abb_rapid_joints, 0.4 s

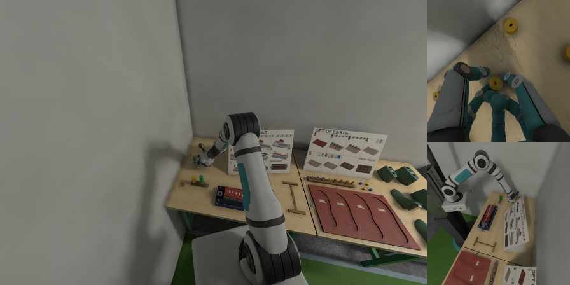R joints 0 50 99 66 35 56, 656 127 815, 23 52 -82, -34 -75 -57, 35, tips 0 -39 147, 19 -7 151, -9 -12 117, 13 -18 91, -20 -7 151. Torso joints 683. Base. Camera 22 168 1634, 70 -16 -69, -23 -97 0
MoveAbsJ [0.4,49.8,99.0,66.1,34.8,56.3], vmax, fine, tool0;
g_MoveTo 34.7;
Set_thumb [0.0,-39.0,146.5];
Set_index [19.5,-6.9,151.3];
Set_middle [-9.2,-12.2,116.8];
Set_ring [12.8,-17.7,90.6];
Set_little [-19.8,-6.5,151.1];
Set_torso [683.2];
Set_base [0.0,0.0,0.0];

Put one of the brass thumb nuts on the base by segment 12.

MoveAbsJ [0.2,50.0,99.0,66.2,34.4,56.3], vmax, fine, tool0;
g_MoveTo 35.5;
Set_thumb [0.0,-39.1,146.5];
Set_index [29.8,-7.7,150.8];
Set_middle [-10.7,-14.2,113.1];
Set_ring [12.2,-16.3,93.0];
Set_little [-29.6,-8.3,150.0];
Set_base [0.1,0.0,0.0];
